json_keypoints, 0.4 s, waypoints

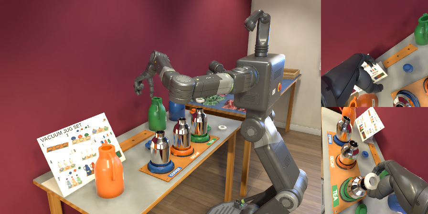R 364 -58 284, 0 0 -100, 71 71 0, 52, tips 14 11 125, 24 78 125, 6 78 125, -10 43 57, -22 41 52. L 482 340 402, 1 -1 -100, -100 0 -1, 67, tips 15 -6 124, 24 -88 125, 6 -88 125, -10 -41 66, -22 -39 60. Base. Camera -417 1425 811, 56 -76 -33, -81 -59 -2
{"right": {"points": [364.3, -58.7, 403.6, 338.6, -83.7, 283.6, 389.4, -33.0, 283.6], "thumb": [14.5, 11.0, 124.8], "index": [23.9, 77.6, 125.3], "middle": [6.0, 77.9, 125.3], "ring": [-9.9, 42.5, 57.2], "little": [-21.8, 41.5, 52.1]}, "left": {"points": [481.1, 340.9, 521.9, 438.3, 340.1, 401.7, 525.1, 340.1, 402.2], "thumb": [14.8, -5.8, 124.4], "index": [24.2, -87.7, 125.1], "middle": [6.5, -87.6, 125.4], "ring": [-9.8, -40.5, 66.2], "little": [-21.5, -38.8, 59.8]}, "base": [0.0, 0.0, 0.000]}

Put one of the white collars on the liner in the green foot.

{"right": {"points": [364.6, -58.8, 366.1, 344.3, -78.6, 246.1, 384.4, -38.6, 246.1], "thumb": [16.5, 19.0, 123.8], "index": [23.0, 74.3, 124.5], "middle": [6.0, 74.0, 124.5], "ring": [-9.9, 42.7, 57.0], "little": [-21.5, 41.5, 52.1]}, "left": {"points": [481.0, 340.5, 522.0, 438.3, 339.8, 401.8, 525.0, 339.8, 402.3], "thumb": [14.8, -6.1, 124.4], "index": [24.2, -87.9, 125.1], "ring": [-9.8, -40.6, 65.4], "little": [-21.4, -38.8, 59.8]}, "base": [0.0, 0.1, 0.000]}
